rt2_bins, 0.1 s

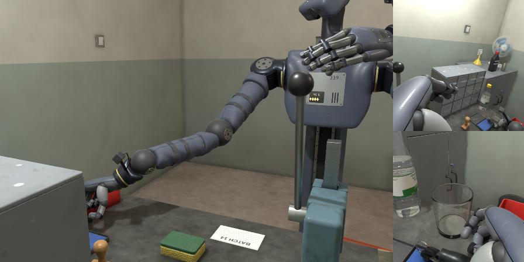R 749 -547 44, 60 -8 -79, 5 -99 14, 23, tips 17 20 106, 16 74 108, 6 43 74, -10 41 66, -21 39 60. L 607 22 451, -11 -81 -57, -90 33 -29, 96, tips 15 12 123, 21 -106 124, 4 -106 125, -13 -107 122, -28 -104 102. Camera 1345 93 473, -88 -43 -23, -44 90 -1

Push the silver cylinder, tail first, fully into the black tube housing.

0 124 128 125 124 135 126 204 129 130 127 129 126 127 128 128 127 128 128 127 128 129 127 128 128 128 128 128 128 0 128 128 128 128 128 128 128 128 128 128 128 128 128 128 128
